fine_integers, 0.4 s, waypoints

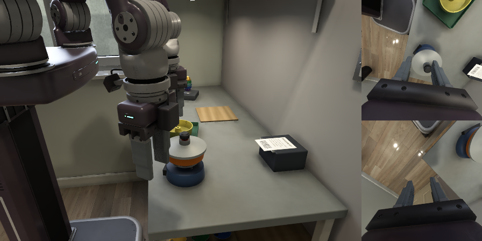R 338 -374 201, 0 0 -100, 54 84 0, 43. L 375 -115 190, 1 0 -100, 98 19 1, 51. Base. Camera 363 -721 437, 7 91 -41, 100 -8 -2
33831,-37389,20105,-8802,-30132,20,4281,37547,-11456,18997,19945,24180,76,5068,0,0,0

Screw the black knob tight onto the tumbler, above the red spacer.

33828,-37384,20094,-8807,-30140,31,4281,32529,-6307,20038,17163,26274,86,5068,-1,-1,0
